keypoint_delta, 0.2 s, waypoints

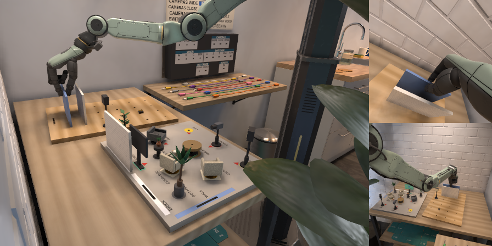R -424 271 865, -6 100 -3, -91 -7 -41, 0, tips 20 46 150, 22 68 151, 8 53 90, -13 49 80. Base. Camera 397, 2 40 92, 100 -5 0

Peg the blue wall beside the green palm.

R500501500504500502496499498t501510496i502490496m500500496r500500496 B500500500
